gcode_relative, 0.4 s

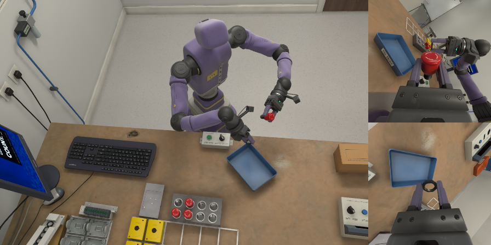R 479 -132 209, 51 24 -83, 78 28 56, 29. L 450 5 217, 40 -91 -7, -56 -30 77, 32. Camera 898 -565 1421, -47 20 -86, 59 80 -14

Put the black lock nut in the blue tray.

T1 G91 G1 X18.1 Y-0.9 Z-36.6 A10.8 B12.7 C-31.8 S0.0
T2 G91 G1 X-17.3 Y35.1 Z-4.4 A13.2 B-31.6 C-6.1 S0.0
